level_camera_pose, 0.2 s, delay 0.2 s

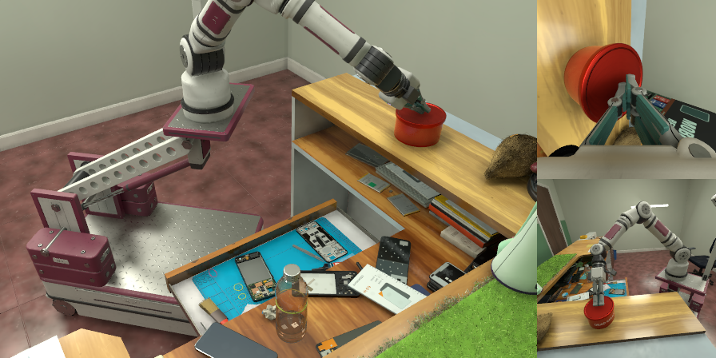R 380 601 1109, 63 66 41, 56 -75 35, 0. Camera 980, -1 60 80, 100 2 0
R595650527563566541556425535000

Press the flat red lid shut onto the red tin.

R587643522570554546546416529025
